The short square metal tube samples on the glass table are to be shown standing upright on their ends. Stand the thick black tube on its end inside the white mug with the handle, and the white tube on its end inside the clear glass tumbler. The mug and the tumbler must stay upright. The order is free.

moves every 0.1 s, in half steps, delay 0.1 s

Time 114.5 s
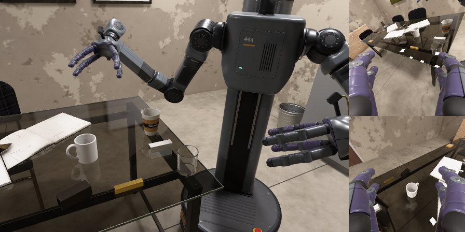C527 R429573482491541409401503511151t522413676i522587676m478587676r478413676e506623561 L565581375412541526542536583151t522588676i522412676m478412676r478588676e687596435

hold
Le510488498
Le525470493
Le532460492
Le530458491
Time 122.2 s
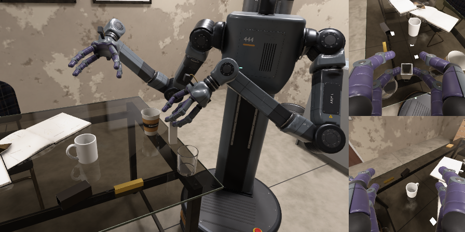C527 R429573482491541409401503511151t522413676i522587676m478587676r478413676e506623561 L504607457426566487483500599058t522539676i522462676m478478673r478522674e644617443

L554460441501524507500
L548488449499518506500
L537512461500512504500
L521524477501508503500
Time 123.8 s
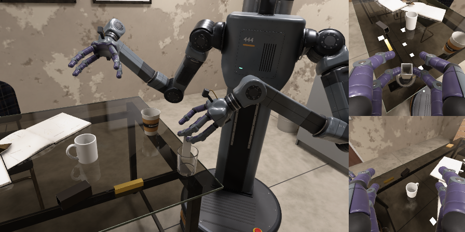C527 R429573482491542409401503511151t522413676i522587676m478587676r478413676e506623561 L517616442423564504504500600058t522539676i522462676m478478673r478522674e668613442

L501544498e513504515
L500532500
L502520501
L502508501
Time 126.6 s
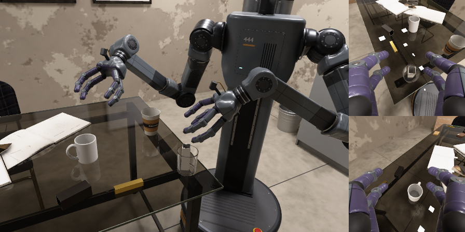C527 R433592457465551422409502542109t522433676i522561676m478561676r478440676e520628558 L522604435423564503504500600089t522554676i522446676m478446676r478555676e670608436

R516560420511532496500t500509500i500497500m500497500r500503500e503510462 L516480474
R514560419509530495500t500501500i500499500m500499500r500501500e497510457 L509492484
R514558423509528495500t500503500i500488499m500488499r500512499e469500476 L502498495
R511548439506518496500t500501500i500499500m500499500r500501500e452490499
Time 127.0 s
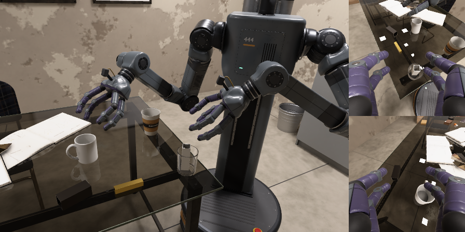C527 R436605439449558437422501563094t522442676i522555676m478555676r478445676e521630550 L525599430423564504504500600090t522554676i522445676m478446676r478555676e673605434

R507538455503508497500t500505500i500496500m500496500r500504500e449486512
R505534463501504498500i500505500m500505500r500495500e431474527
R505534463501504498500i500503500m500503500r500497500e404456541
R505540459e387440538
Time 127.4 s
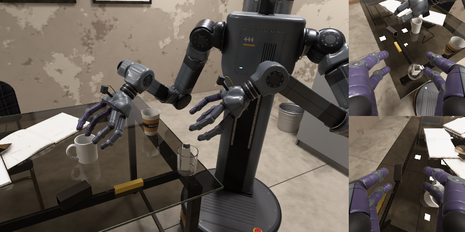C527 R438615428444561444429500570086t522446676i522551676m478551676r478449676e508627552 L525599430423564503504500600090t522554676i522445676m478446676r478555676e673604434

R506546452e386430526
R506550450e388422512
R503550453e396418498
R500548461e411422489
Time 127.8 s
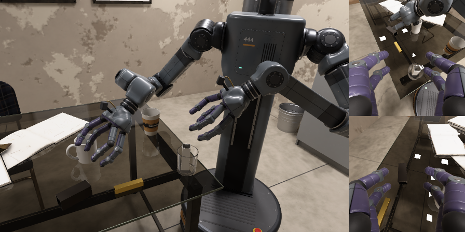C527 R439625418443561445430500571088t522446676i522553676m478553676r478447676e483612557 L525599430423564503504500600090t522554676i522445676m478446676r478555676e673605434

R498538475e437440490
R497526488e464462493
R498514495e481478498
R499504497e490488498
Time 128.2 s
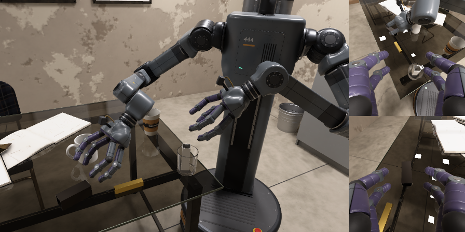C527 R439634412444561445430500571088t522446676i522553676m478553676r478447676e469599555 L525599430423564503504500600090t522554676i522445676m478446676r478555676e673605434

hold
hold
R498502499i500499500m500499500r500501500
R492518492t500509500i500491500m500491500r500509500e488486493
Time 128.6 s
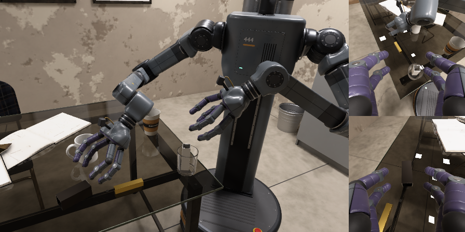C527 R438634411444561444430500571088t522446676i522553676m478553676r478447676e468598555 L525599430423564504504500600090t522554676i522445676m478446676r478555676e673605434

R488534484t500503500i500495500m500495500r500505500e474472484
R481546479500498500500t500512498i500482498m500482498r500518498e466462478
R479550478t500505500i500496500m500496500r500504500e464458473
R481540483500498500500t500510498i500487498m500487498r500513498e471464476
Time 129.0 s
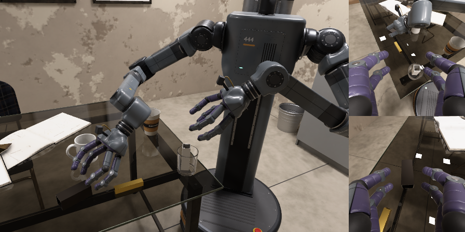C527 R436641408444561444429500571073t522453676i522545676m478545676r478455676e463593551 L525599430423564503504500600090t522554676i522445676m478446676r478555676e673605434

R487526490t500499501i500504501m500504501r500496501e479470484
R495514496t500498500e486480492
R498504499i500506501m500506501r500494501e495490498
R500502500e497496501
